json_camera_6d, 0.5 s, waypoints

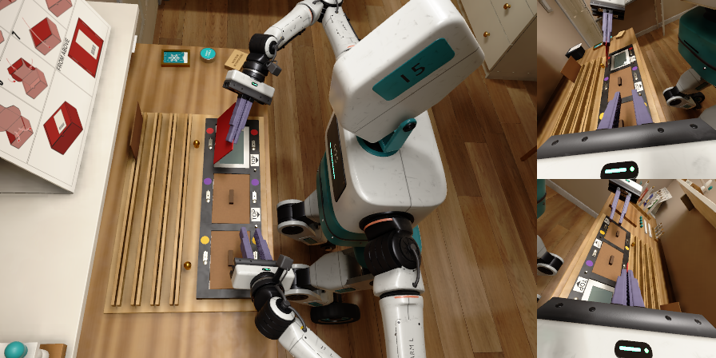R -97 -108 1058, -32 95 2, -81 -27 -52, 2. L -44 136 972, -22 -50 84, 94 14 33, 26. Base. Camera 1018, 10 -48 -87
{"right": {"position": [-0.097, -0.108, 1.058], "rotation": [0.487, 0.182, -0.854, -0.812, -0.267, -0.519], "gripper": 0.002}, "left": {"position": [-0.044, 0.136, 0.972], "rotation": [0.277, -0.855, -0.438, 0.936, 0.136, 0.326], "gripper": 0.026}, "base": [0.000, 0.000, 0.000]}

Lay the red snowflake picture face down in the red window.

{"right": {"position": [-0.095, -0.117, 1.064], "rotation": [0.487, 0.182, -0.854, -0.813, -0.262, -0.519], "gripper": 0.000}, "left": {"position": [-0.044, 0.136, 0.972], "rotation": [0.277, -0.856, -0.437, 0.936, 0.136, 0.326], "gripper": 0.026}, "base": [0.000, 0.000, 0.000]}
